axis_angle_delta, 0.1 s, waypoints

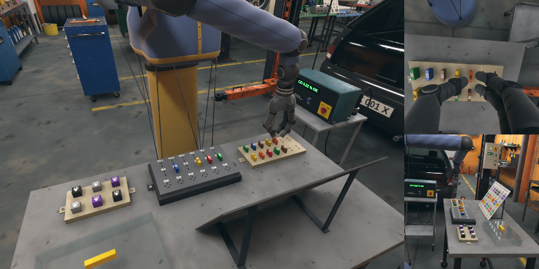R 645 206 77, 0 5 -100, 2 100 5, 13, tips 0 -19 176, 15 17 178, -15 18 178. Base. Camera 1257 -404 620, -75 33 -57, 40 92 0

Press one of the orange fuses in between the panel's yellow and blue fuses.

position: 0.1 0.0 -2.2; gripper: 1.3; thumb: 0.0 0.1 0.0; index: 0.0 -0.1 0.0; middle: 0.0 -0.1 0.0
base: 0.0 0.0 0.0
